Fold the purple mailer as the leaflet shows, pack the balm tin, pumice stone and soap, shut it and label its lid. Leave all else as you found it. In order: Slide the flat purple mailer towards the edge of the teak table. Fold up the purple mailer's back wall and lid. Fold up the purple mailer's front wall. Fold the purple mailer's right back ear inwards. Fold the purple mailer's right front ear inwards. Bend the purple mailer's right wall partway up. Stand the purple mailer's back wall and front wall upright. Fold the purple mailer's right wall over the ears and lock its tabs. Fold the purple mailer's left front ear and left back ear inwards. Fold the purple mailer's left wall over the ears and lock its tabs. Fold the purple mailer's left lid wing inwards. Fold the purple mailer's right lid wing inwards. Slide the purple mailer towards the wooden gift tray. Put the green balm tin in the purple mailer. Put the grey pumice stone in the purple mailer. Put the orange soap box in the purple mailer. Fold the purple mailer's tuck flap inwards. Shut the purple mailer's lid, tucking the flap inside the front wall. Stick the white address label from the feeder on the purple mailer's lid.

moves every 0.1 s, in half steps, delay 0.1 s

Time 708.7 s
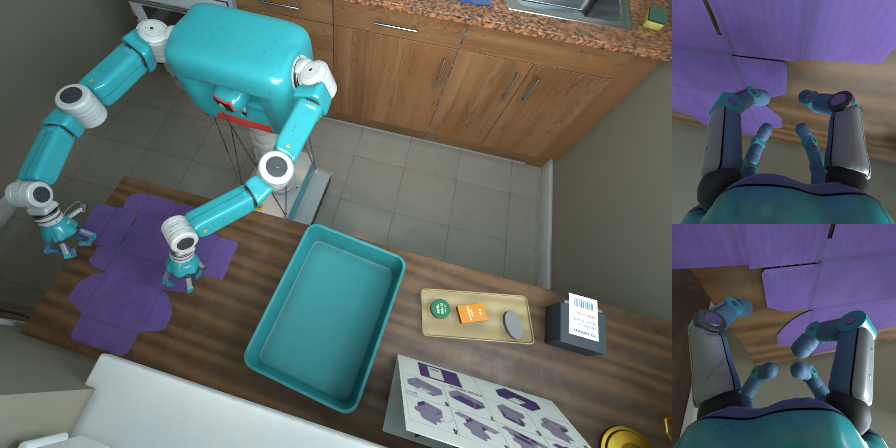C565 R307731336507591459544461419057t500449623i519500591m500519591r481500591e315679429 L388732316473591469580539545046t500530623i529500623m500471623r471500623e456688381

hold
hold
R502520501 L494518503499498502500
R500542500 L489538503
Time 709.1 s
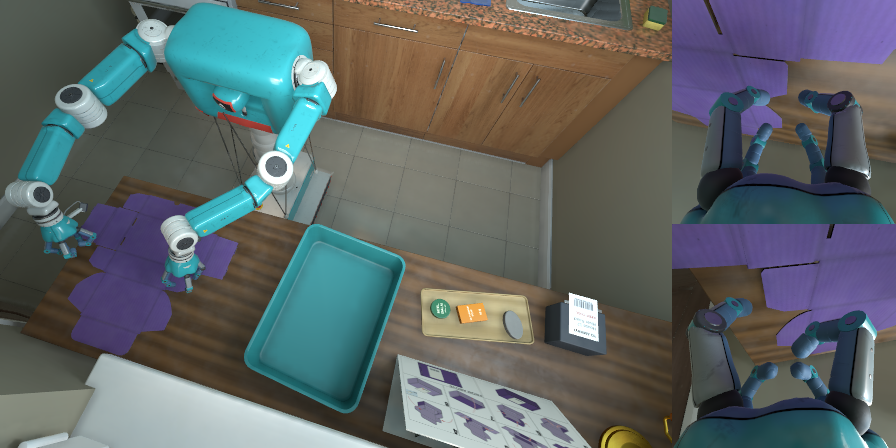C565 R307731335507591459544460419057t500449623i519500591m500519591r481500591e316680429 L387733316473591469580540545046t500530623i529500623m500471623r471500623e456689381

R502546501 L491540504
R502530501 L496526503
R503512504 L501512503
hold
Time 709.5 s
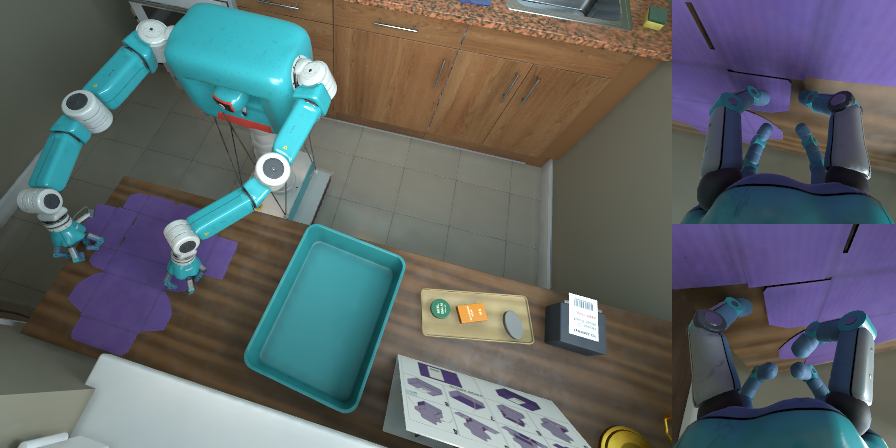C565 R308740335507591459544461419057t500449623i519500591m500519591r481500591e317684428 L386740316472591468579540546045t500529623i529500623m500471623r471500623e454692383

Rt500502499
Rt500505497
R500498500 Lt500502501
Rt500502500
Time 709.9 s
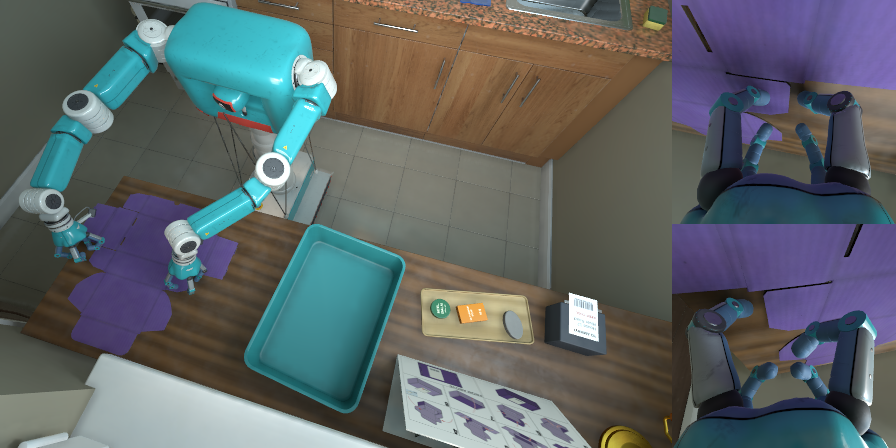C565 R308740336507591459544461419055t500451622i519500591m500519591r481500591e317684428 L386740316472591469579540546044t500528622i529500623m500471623r471500623e454692383

R502498501t500498502 L498500504t500502502
R503504504t500496502 L499500506t500503502
R505506507499502502500t500496501 L499500511
R508506511t500497501 L499500515
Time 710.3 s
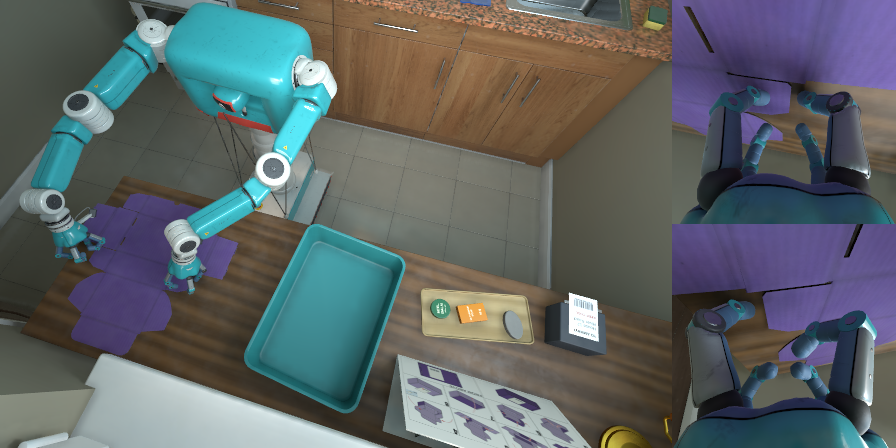C565 R308741336507591459544460419053t500453622i519500591m500519591r481500591e315684429 L386740317472591468579540546044t500528623i529500623m500471623r471500623e454693382

R514504517t500498499 L502502517t500504501
R521502520501500498500t500499498 L511502522
R526502523t500499497 L522500526t500505501
R529500525t500501496 L529500525t500506501
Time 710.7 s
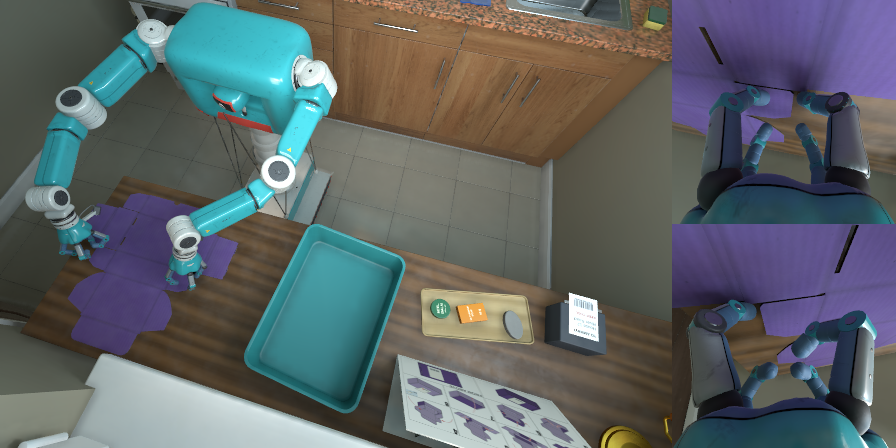C565 R310741338506591459544461419052t500454621i519500591m500519591r481500591e310683432 L386740320472591468579540546044t500527623i529500623m500471623r471500623e458694381

R533498527 L533500527
R536498529t500502499 L537502532t500506501
R537498532t500497504 L542502532502500501500
R537500532t500495507 L543502533t500506501
